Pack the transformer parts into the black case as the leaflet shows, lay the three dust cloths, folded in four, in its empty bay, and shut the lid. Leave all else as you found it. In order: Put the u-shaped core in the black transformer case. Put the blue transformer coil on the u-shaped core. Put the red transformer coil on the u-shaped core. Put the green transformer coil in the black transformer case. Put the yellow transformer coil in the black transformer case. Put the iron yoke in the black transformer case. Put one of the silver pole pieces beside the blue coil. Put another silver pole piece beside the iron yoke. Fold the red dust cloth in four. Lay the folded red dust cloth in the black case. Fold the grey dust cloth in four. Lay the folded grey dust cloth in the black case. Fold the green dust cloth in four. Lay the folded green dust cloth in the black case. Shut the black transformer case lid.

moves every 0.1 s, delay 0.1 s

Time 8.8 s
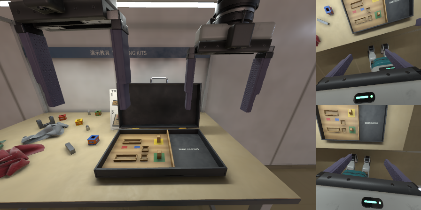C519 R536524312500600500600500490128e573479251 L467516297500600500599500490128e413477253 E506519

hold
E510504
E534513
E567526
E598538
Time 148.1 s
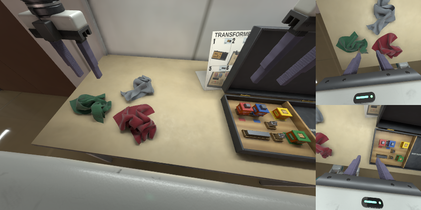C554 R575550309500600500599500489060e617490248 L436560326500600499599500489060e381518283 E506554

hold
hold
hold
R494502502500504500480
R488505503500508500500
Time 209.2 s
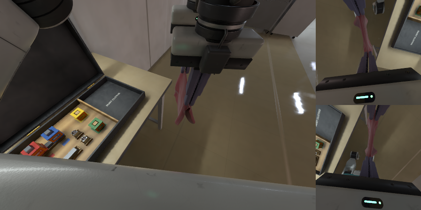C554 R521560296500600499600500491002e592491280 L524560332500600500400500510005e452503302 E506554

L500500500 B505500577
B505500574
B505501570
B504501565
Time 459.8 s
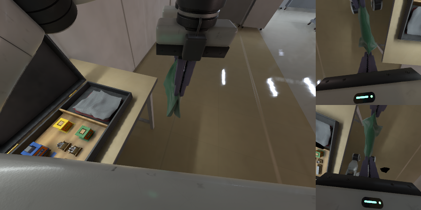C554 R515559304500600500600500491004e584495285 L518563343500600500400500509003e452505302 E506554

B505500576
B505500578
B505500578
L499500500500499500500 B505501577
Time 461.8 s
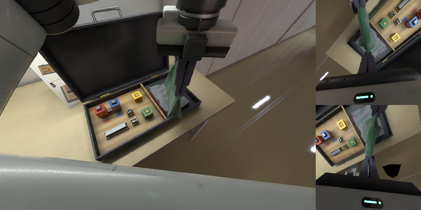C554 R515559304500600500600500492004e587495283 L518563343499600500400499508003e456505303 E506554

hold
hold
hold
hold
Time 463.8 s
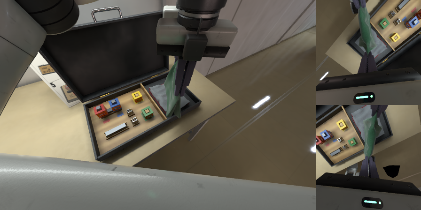C554 R515559304500600500600500492004e587495283 L518563343499600500400499508003e456505303 E506554

hold
R505500503501498499500 L503500503501498499500
R511501506502496497500 L506499507503496497500
R517501510503494495500 L508499511504494495500
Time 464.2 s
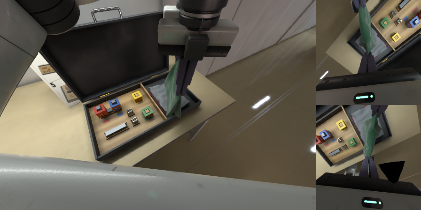C554 R517559305502600501600498494004e588495282 L520563344501600502400501505003e456505303 E506554

R520501513503492494500 L509498513504492494500
R520502514503491494500 L510499514504491493500
R520502515503491493500 L510499515504491494500
R519501516504492493500 L509499516504492494500
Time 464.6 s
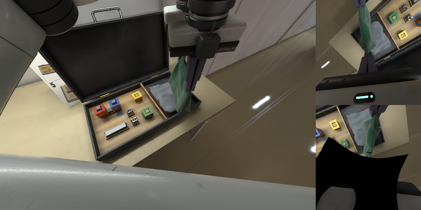C554 R526560311511599506599489507004e590496282 L524562351510599509401510493003e455506304 E506554

R519501516504492494500 L509499516504492494500
R519501517504491494500 L508499516504491494500
R518501518503491494500 L507500516504491494500
R517501518503492494500e502498498 L506500516504491494500
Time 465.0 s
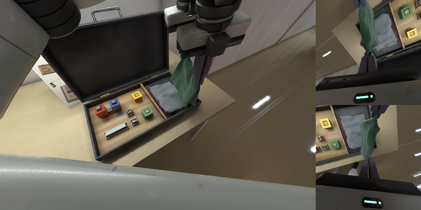C554 R534561319518597514596479519004e591497281 L527562358517597516404520481003e455507304 E506554

R517501519504492494500 L506500516504491494500
R517500519504491494500 L507500516504492494500e499499500
R517500519503491494500 L506500517504492494500
R517500520503491494500 L506500517504491494500
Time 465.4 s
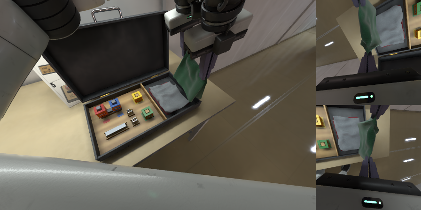C554 R542561327525595521591470530004e593497281 L530562365523594524409530471003e454507305 E506554

R516501520503491494500 L505501517504491494500
R515501521503492493500 L506502518503492494500
R514502523503493492500 L507503520502493493500
R513503526502494492500 L507506522502493492500
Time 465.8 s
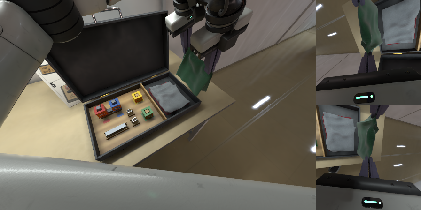C554 R549561337531591528583459539004e593498281 L533563373528591531417539461003e456510305 E506554

R513506526502494492500 L506509523502494491500
R510508523502494492500 L504511520502494491500
R506511518502494492500 L501514515502494492500
R502518512 L499520510e492510503
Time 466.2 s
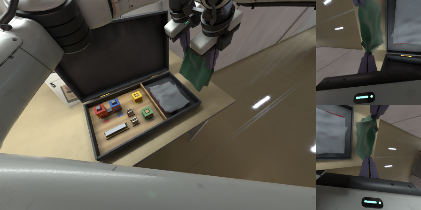C554 R553565347539586533573449545004e590500284 L535568382536586537426550455003e454516307 E506554

R499526506 L497525506501499498500e494510504
R493525500 L494525500e487508504
R487520494 L488520494500500500500e480504504
R480511489 L480512489e472497503
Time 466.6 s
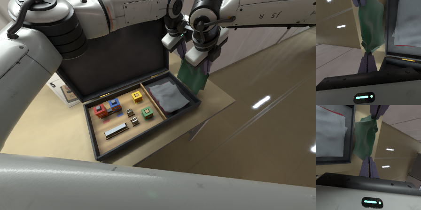C554 R551575348540585534572448545004e587505287 L532578382537585538428552455003e448519309 E506554

R476505485 L476506485
R474503483 L474503483
R475504484 L474503484
R476506485 L475506485
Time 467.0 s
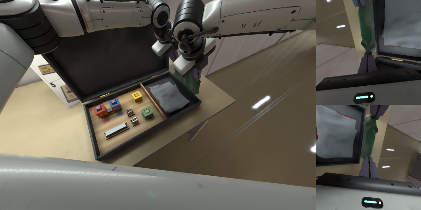C554 R540577341540585534572448545004e581504290 L521580375537585538428552455003e433516309 E506554

R475508485 L476507485
R475509484e479499505 L476508485
R476510484 L476510485
R476512486 L477512486e475498493
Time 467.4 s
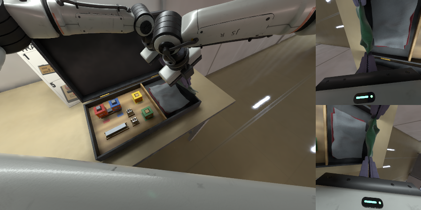C554 R529581334540585534572448545004e572505292 L510584368537585538428552455003e420515306 E506554

R476514486 L478513487
R478516486 L479514487
R479518487 L480516487
R480520488 L481519488
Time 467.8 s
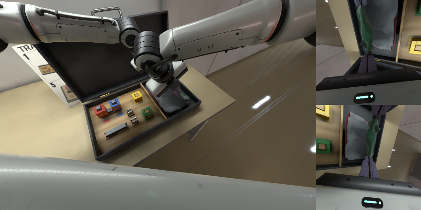C554 R519588328540585534572448545004e563508295 L500591363537585538428552455003e410516303 E506554

R481521489 L482520489
R484520490 L484520490
R486519491500499500500 L487518492
R489516493 L491514494
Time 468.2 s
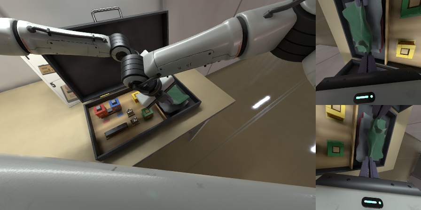C554 R511597323540585534572448545004e555513296 L493599358537585538428552455003e404520301 E506554

R493512495 L493512496
R497506498 Le498500499
R499502500
hold
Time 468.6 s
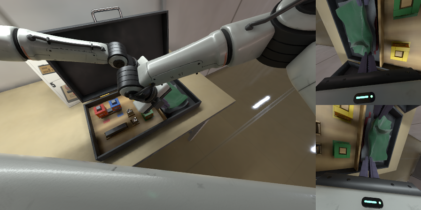C554 R509601322540585534572448545004e552516296 L492602357537585538428552455003e402521301 E506554

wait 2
L500500500
hold
R500500500 L499501499
R498502499 L497502498
R497504498 L495503497
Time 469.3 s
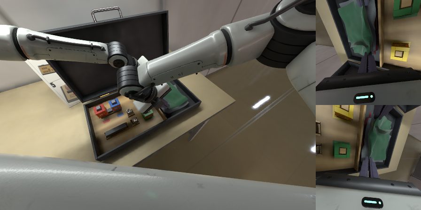C554 R509601322540585534572448545004e552516296 L491602357537585538427552455003e402521300 E506554

R497504498 L495503497
R498503498 L496503498
L498501499
hold
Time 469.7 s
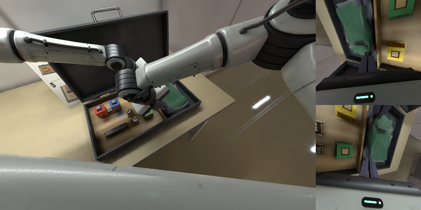C554 R508602321540585534572448545004e551517297 L489603356537585538427552455003e400521300 E506554

hold
hold
R500500500500500500510 L500500500500500500511
hold
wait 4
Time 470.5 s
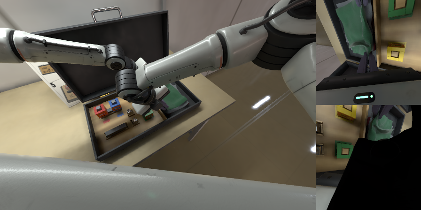C554 R508602321540585534572448545009e551517297 L489603356537585538427552455014e401521300 E506554

hold
hold
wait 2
R497496499 L498496499
R494492497 L495492497
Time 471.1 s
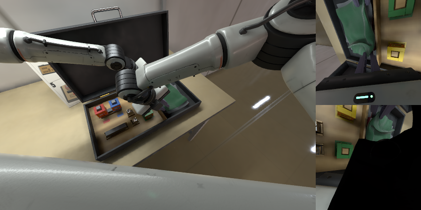C554 R508602321540585534572448545014e551516296 L489603356537585538427552455014e400521299 E506554

R492488495 L493488494
R492486493 L492486493
R492484492 L492484493
R492483492 L492483493
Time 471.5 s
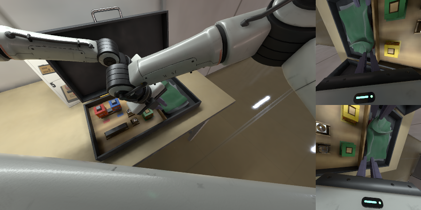C554 R504596318540585535572448545014e548513295 L486597353537585538427552455014e396518296 E506554

R493483492 L493483493
R495483492 L494483493e493490492
R497483492 L495483492
R497484492 L496483493
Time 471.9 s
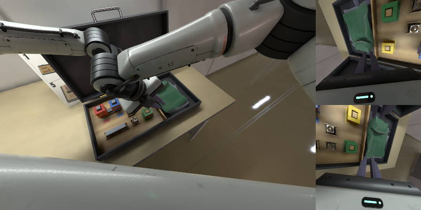C554 R502588315540585535572448545014e547509294 L483589350537585538428552455014e392515292 E506554

R498487494 L498487494
R499491496 L499491496
R500495498 L499496498
hold
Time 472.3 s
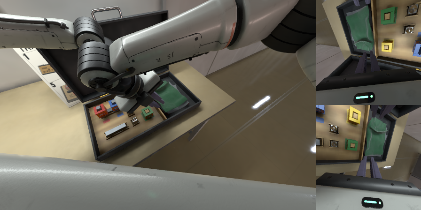C554 R501583313540585535572448545014e547507293 L482585348537585538428552455014e390513291 E506554

hold
hold
R505497498499503502516 L502500500499499500528
R511494496498505504500e515489498 L503500501497498501500
R517490494497507506500e524481495 L504501502496497501500
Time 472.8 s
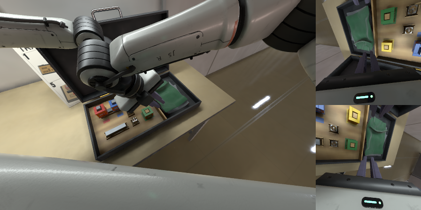C554 R503583312539586532575450544015e550505293 L482585348537585537428551453014e392513291 E506554

R520488492496509508500e532486496 L504501501496496501500
R521488493496510509500e536493497 L504501501495495501500
R521488496496510508500 L505500502495495501500
R519488499496510508500 L505501502495495501500
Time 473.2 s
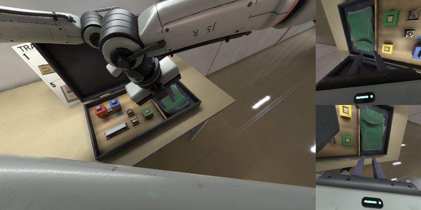C554 R511577309532592523585462535030e566500291 L484585349533589533431546445042e396511294 E506554

R518489501496510508500 L505501502495495501500
R518489504497511507500 L505501501495495501500
R517489506498512506500 L505501501495496501500
R517489508498512506500 L505501501495496501500
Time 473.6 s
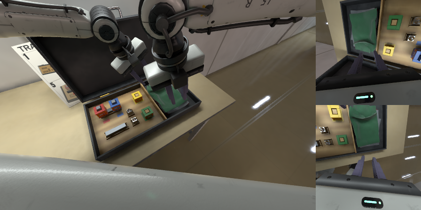C554 R520572310523596514594474522030e579501289 L486585349529591528434541437042e401511297 E506554

R518489509498512506500 L506501502496495501500
R519489509499513506500 L506500502496495501500
R519489508499513505500 L506500501495495501500
R518490509498512505500 L505501502495495501500
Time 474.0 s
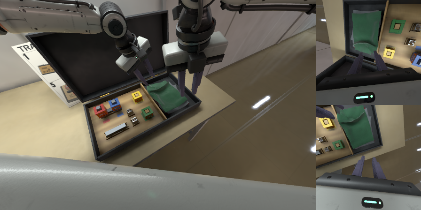C554 R528567314516598508599484504030e589501285 L489585350526594523438535429042e407510300 E506554

R518490509498512506500 L505501502495496501500
R517490508499512506500 L506501502495496501500
R515490508499512505500 L506501501495495501500e513497504
R513491507498512505500 L506501501495495501500
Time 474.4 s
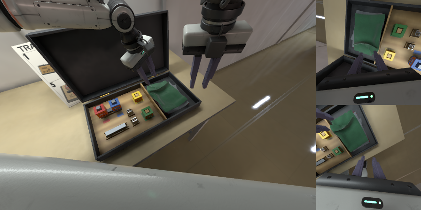C554 R535563318508600503599493486030e597503281 L492586351523596517443528423042e412510302 E506554

R511491507498512506500 L506501502496495501500
R509491506499511507500 L507501502496495501500
R507492505500511507500e512499491 L506501501497495502500
R505492506500511508500 L506502502497495503500
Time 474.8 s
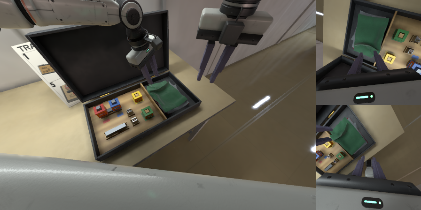C554 R540559320498600500595502468030e603503278 L494586351520597513449521417042e418510304 E506554

R504491506500510509500 L506502502497494503500
R503492507500510509500 L506503502498494503500
R503492508500510509500 L506503502498495503500
R502492509500510509500 L506504502497495503500
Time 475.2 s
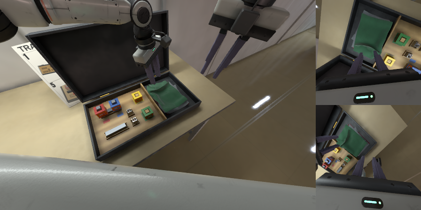C554 R542555323485599501587514453030e608505274 L497588352514598510456516412042e425510306 E506554

R502492509500510509500 L507504503497494503500
R501492509500510510500 L507504502498494503500
R500492510500510510500 L507504502498495503500
R499492510500510509500 L507505502497495503500
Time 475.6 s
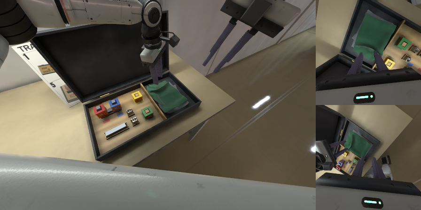C554 R542551327471596505576526440030e612508272 L500589353509599507463510408042e433511307 E506554

R498492510500510509500 L507505503497494503500
R498492511500510509500 L507505502498494503500
R498493511500509509500 L507505502498495503500
R497494509500509509500 L507505502498495503500
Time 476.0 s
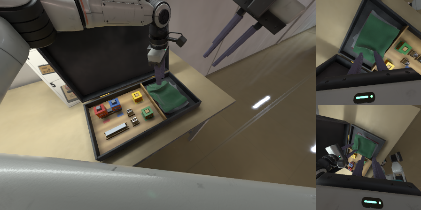C554 R541548332459591510562535430030e614510270 L503591354504600503471504405042e441514308 E506554

R496494508500508508500 L507505502498496502500
R496495507500506506500 L505504501498497502500
R497497505500505504500 L503503501499497501500
R499498503
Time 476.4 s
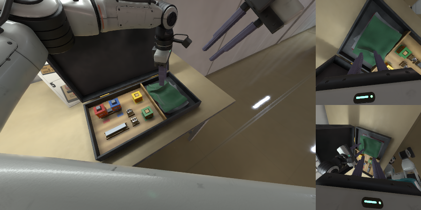C554 R540546336451586514550541424030e616512269 L506593355500600500476500403042e447516308 E506554

hold
R500500500
hold
hold
L501500501500498501494
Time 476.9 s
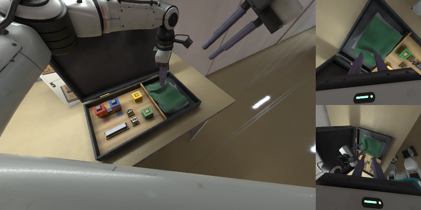C554 R540545336450585515548542423030e616512269 L506594355500600500477500403042e447516308 E506554

L503500502500496501500
L504500502500495500500
L504500502500493499500
L504501502499492500500
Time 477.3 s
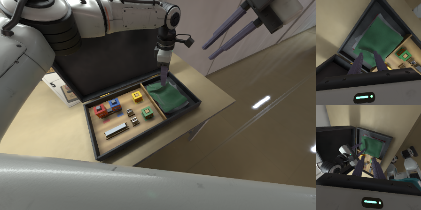C554 R540545336450585515548542423030e616512269 L507594356500600500483500401035e450517308 E506554

L504501502499492500500e509501499
L504501502500493500500e505499498
L503500503500493500500e505500498
L503501502500492500500
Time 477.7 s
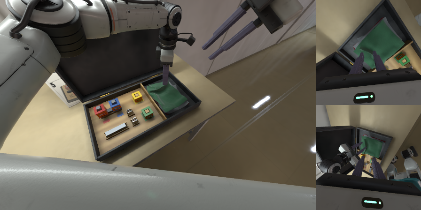C554 R540545336450585515548542423030e616512269 L509594357500600500495500400036e453517308 E506554

L503502501500492500500
L502502501500493500500
L502502501500493500500
L502502501500493500500
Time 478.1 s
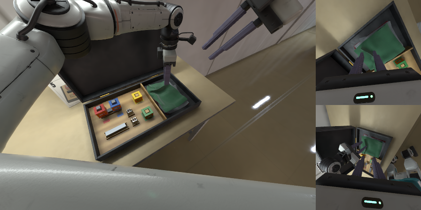C554 R540545336450585515548542423030e616512269 L510595357500600499507499400036e455518307 E506554

L501502501500492500500
L501502501500492500500
L501502501500493500500
L501503501499493500500
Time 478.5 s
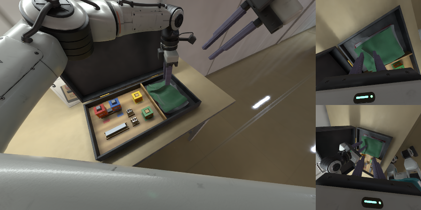C554 R540545336450585515548542423030e616512269 L511596358500600499519499402036e456519307 E506554

L501503500499493500500
L501504500500492500500
L500505499500493500500
L501511497500496500500
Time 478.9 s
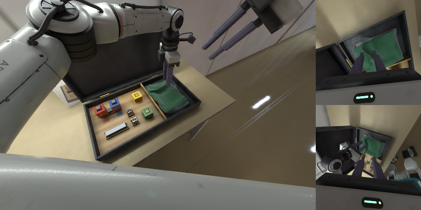C554 R540545336450585515548542423030e616512269 L511597358500600498530498405036e457520307 E506554

L502517494
L503518492e497503501
L503515492e498501500
L502512494e498502500
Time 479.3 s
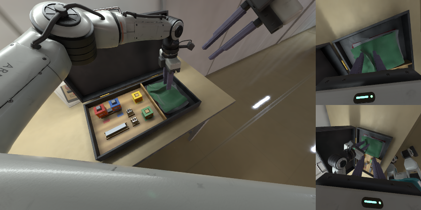C554 R540545336450585515548542423030e616512269 L512604355500600498532498405036e456522308 E506554

L501510497
L500506499
hold
hold
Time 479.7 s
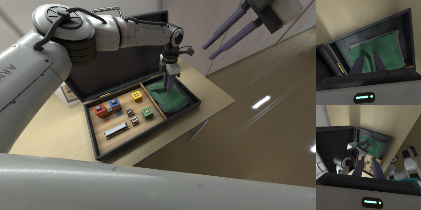C554 R540545336450585515548542423030e616512269 L512607354501600499532499405036e455523308 E506554

hold
hold
L498502505499500500520
L497502508
L498502505
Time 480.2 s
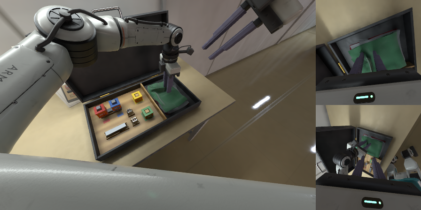C554 R540545336450585515548542423030e616512269 L512607355501600498532498405037e456524308 E506554

hold
hold
hold
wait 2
L500491501501498500500
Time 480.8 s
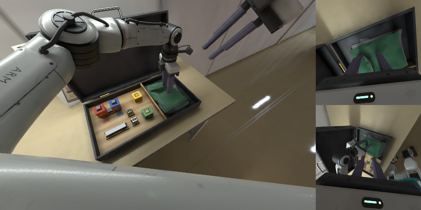C554 R540545336450585515548542423030e616512269 L512607356501600498532498405055e457525308 E506554

L500483502502496500500
L500481505502496500500
L500483507501497500500
L501486511
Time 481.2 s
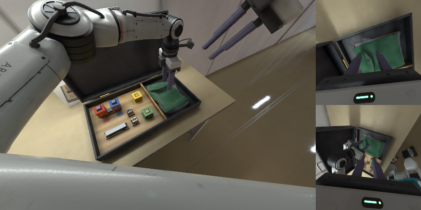C554 R540545336450585515548542423030e616512269 L512600358501600500537500407056e456521308 E506554

L501490514
L501495509
hold
hold
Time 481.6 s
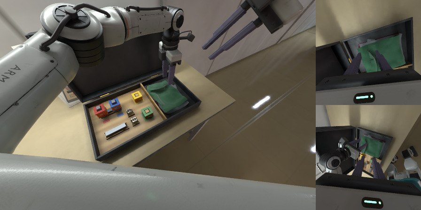C554 R540545336450585515548542423030e616512269 L512597362501600500537500407056e461522307 E506554

hold
L498500497500498500493
L496500492500496500500
L494501487499495500500e484488502
L494501486498494499500
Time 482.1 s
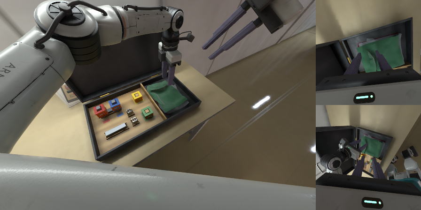C554 R540545336450585515548542423030e616512269 L511597359501600500541500409056e456519307 E506554

L496502487498493499500
L498504489498493499493
L499507491498494500500
L501511494499495500494
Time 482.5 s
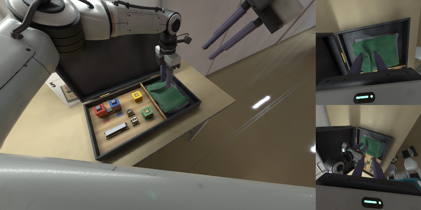C554 R540545336450585515548542423030e616512269 L509598354502600498550497414041e451517308 E506554

L502517496
L501519497
L501516498
L501511499
